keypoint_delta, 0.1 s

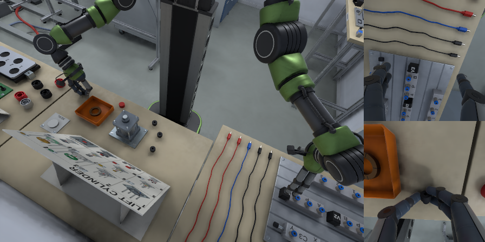R -383 706 614, 5 100 -2, -93 5 36, 12, tips 0 -15 145, 12 12 146, -12 16 147. L 435 585 225, 0 100 0, 36 0 93, 126, tips 0 75 145, 12 -74 147, -12 -74 147. Base. Camera 726, 9 82 56, 99 -10 0

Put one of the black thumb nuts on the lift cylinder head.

R500500500489500504511499496t500510496i500496499m500488496 L500500500 B500500500
